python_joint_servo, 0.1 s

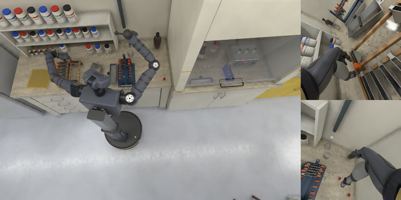R joints 107 28 -69 85 -109 98 -128, 599 -118 478, 0 0 -100, 100 0 0, 96, tips 15 -12 123, 21 106 124, 4 106 125, -13 107 122, -28 104 102. L joints 43 64 -24 43 100 -90 -112, 498 607 128, 24 7 -97, -26 97 0, 21, tips 16 -22 125, 15 -72 125, 6 -44 74, -10 -41 66, -21 -39 59. Torso joints 838. Base. Camera -382 -475 1690, 35 7 -93, 18 -98 -1
right.servo_j([1.859, 0.494, -1.213, 1.485, -1.901, 1.717, -2.231])
right.gripper.move(0.096)
right.move_thumb(0.015, -0.012, 0.123)
right.move_index(0.021, 0.106, 0.124)
right.move_middle(0.004, 0.106, 0.125)
right.move_ring(-0.013, 0.107, 0.122)
right.move_little(-0.028, 0.104, 0.102)
left.servo_j([0.743, 1.116, -0.412, 0.753, 1.753, -1.569, -1.957])
left.gripper.move(0.021)
left.move_thumb(0.016, -0.022, 0.125)
left.move_index(0.015, -0.072, 0.125)
left.move_middle(0.006, -0.044, 0.074)
left.move_ring(-0.010, -0.041, 0.066)
left.move_little(-0.021, -0.039, 0.059)
torso.move(0.838)
base.move(0.000, 0.000, 0.000)

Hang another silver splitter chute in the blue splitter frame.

left.servo_j([0.722, 1.094, -0.410, 0.731, 1.749, -1.544, -1.983])
left.gripper.move(0.016)
left.move_thumb(0.015, -0.026, 0.125)
left.move_index(0.015, -0.068, 0.125)
left.move_middle(0.006, -0.044, 0.073)
